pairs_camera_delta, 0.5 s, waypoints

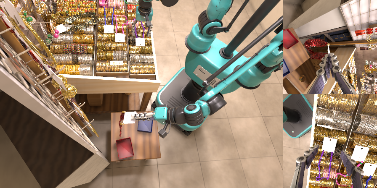R -1 -355 987, -11 40 91, -99 -1 -12, 73. L -26 105 763, -87 10 48, -47 -41 -78, 1. Camera 1617, 10 -42 -90

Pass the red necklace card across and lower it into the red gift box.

R: position x=+0 y=+1 z=+4 rotation rx=+0.0 ry=+0.1 rz=+0.0 | L: position x=-8 y=+95 z=+44 rotation rx=+0.8 ry=-6.3 rz=-16.3 grip=-1
